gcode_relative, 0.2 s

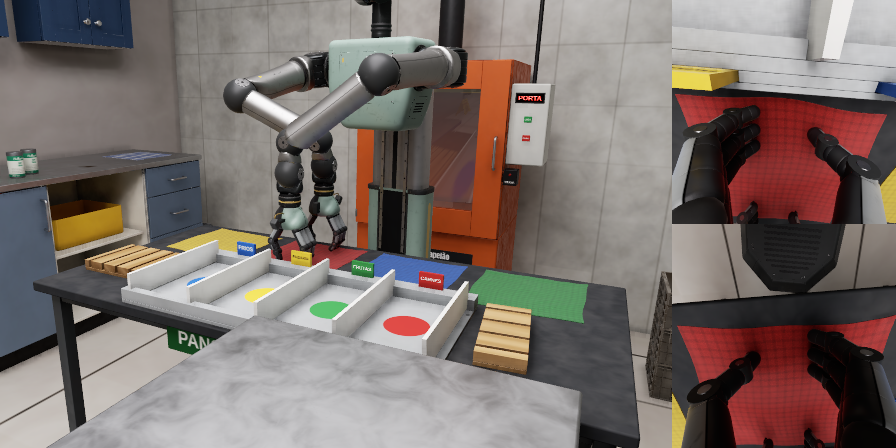R 327 -18 14, -1 0 -100, -15 99 0, 54, tips 0 -37 145, 23 35 147, 0 35 147, -23 35 147. L 508 4 15, 0 0 -100, 15 -99 0, 54, tips 0 37 145, 23 -35 146, 0 -35 147, -23 -35 147. Base. Camera 1550 886 460, -79 -56 -25, -58 82 1

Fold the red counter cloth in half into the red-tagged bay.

T1 G91 G1 X-0.1 Y0.3 Z-3.0 A-0.2 B0.2 C0.0 S55.0
T2 G91 G1 X-0.1 Y-0.2 Z-3.8 A0.0 B0.0 C0.0 S54.8
